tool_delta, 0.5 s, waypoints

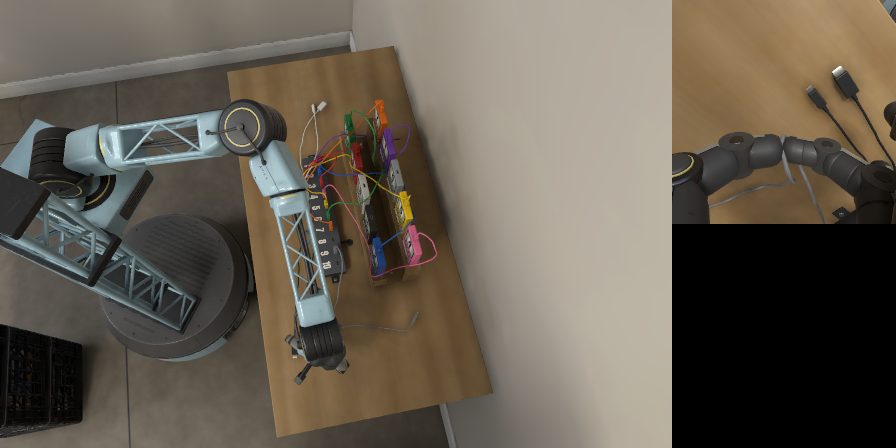R -35 1329 138, -1 100 0, -78 -1 62, 0, tips 0 -12 158, 30 95 177, 0 7 161, -30 95 176. Base. Camera 1420, 0 94 35, 100 0 0

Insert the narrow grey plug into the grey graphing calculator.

R499498523500500500500t500507496i500500500m500489494r500500500 B500500500
